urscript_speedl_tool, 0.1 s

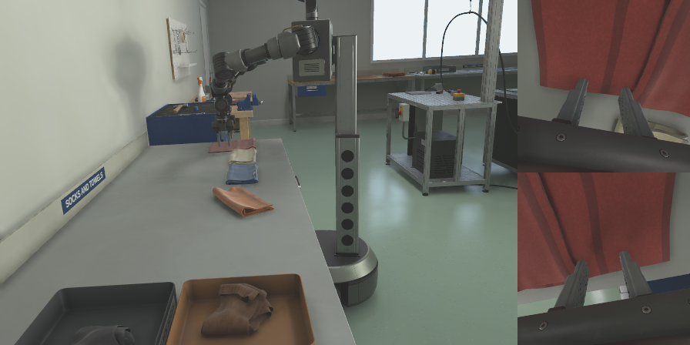R -209 462 2421, 0 100 0, -100 0 -2, 40. L -206 461 2224, 0 100 0, 100 0 2, 40. Base. Camera 1321, -1 27 96, 100 5 0

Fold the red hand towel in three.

speedl(in_tool([-0.003, 0.122, 0.019, 0.00, 0.00, 0.00]), a=5) # right
rq_move(161) # right
speedl(in_tool([-0.001, -0.107, 0.019, 0.00, 0.00, 0.00]), a=5) # left
rq_move(161) # left
set_base([0.000, 0.000, 0.00])
